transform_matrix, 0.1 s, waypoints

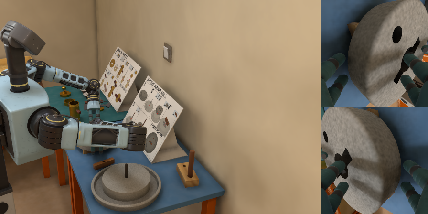R 397 97 60, 30 60 -74, -32 -67 -67, 83, tips 19 -50 131, 19 50 131, -19 50 131, -19 -50 131. L 464 233 59, -30 -60 -74, -33 -66 67, 84, tips 19 50 131, 19 -50 131, -19 -50 131, -19 50 131. Base. Camera -311 -1269 1015, 56 70 -45, 79 -61 3
right matrix: 0.899 -0.325 0.295 0.397 -0.439 -0.667 0.602 0.097 0.001 -0.671 -0.742 0.060; gripper: 0.083; thumb: 0.019 -0.050 0.131; index: 0.019 0.050 0.131; middle: -0.019 0.050 0.131; ring: -0.019 -0.050 0.131
left matrix: 0.897 -0.326 -0.298 0.464 -0.442 -0.664 -0.603 0.233 -0.001 0.673 -0.740 0.059; gripper: 0.084; thumb: 0.019 0.050 0.131; index: 0.019 -0.050 0.131; middle: -0.019 -0.050 0.131; ring: -0.019 0.050 0.131
base: 0.000 0.000 0.000

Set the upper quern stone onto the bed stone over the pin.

right matrix: 0.899 -0.331 0.287 0.400 -0.437 -0.673 0.596 0.102 -0.004 -0.661 -0.750 0.055; gripper: 0.084; thumb: 0.019 -0.051 0.131
left matrix: 0.902 -0.323 -0.287 0.461 -0.432 -0.672 -0.601 0.227 0.002 0.666 -0.746 0.054; gripper: 0.083
